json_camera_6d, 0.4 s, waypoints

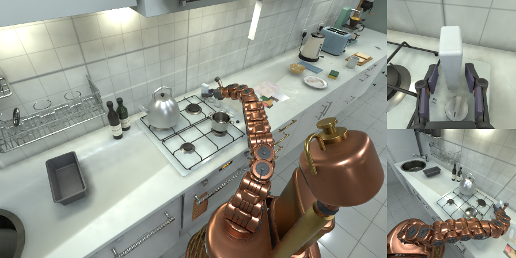R 83 -242 1518, -77 -6 63, 55 -56 62, 47. Camera 1833, 5 -72 -69
{"arm": {"position": [0.083, -0.242, 1.518], "rotation": [-0.317, -0.826, -0.466, 0.551, -0.561, 0.618], "gripper": 0.047}}

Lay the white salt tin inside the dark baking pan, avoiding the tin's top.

{"arm": {"position": [0.084, -0.242, 1.519], "rotation": [-0.316, -0.826, -0.466, 0.552, -0.560, 0.617], "gripper": 0.007}}
